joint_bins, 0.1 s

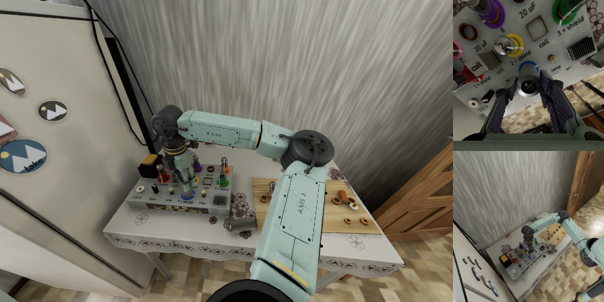R joints 14 103 -77 114 -73 96 119, 532 303 135, 0 0 -100, -30 -96 0, 41. Torso joints 574. Base. Head 20 38. Camera 235 29 567, 74 27 -61, 34 -94 0

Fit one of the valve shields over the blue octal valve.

128 128 128 128 128 128 128 65 128 128 128 128 128 128
